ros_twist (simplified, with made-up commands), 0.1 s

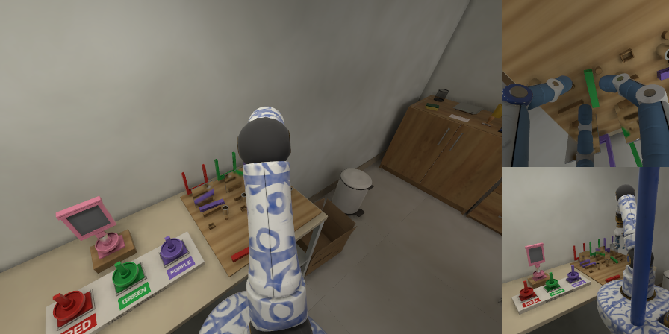R 470 -308 1018, 0 1 -100, 87 49 1, 36, tips 0 -26 147, 23 13 146, -23 13 147. Base. Camera 9 101 1618, 62 -45 -65, -59 -81 0

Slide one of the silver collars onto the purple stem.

twist: {linear: {x: -0.010, y: -0.231, z: -0.078}, angular: {x: 0.00, y: 0.00, z: 0.00}}
gripper: {position: 0.037}
thumb: {thumb_x: 0.000, thumb_y: 0.000, thumb_z: 0.000}
index: {index_x: 0.000, index_y: 0.000, index_z: 0.000}
middle: {middle_x: 0.000, middle_y: 0.000, middle_z: 0.000}
cmd_vel: {linear: {x: 0.000, y: 0.000}, angular: {z: 0.00}}
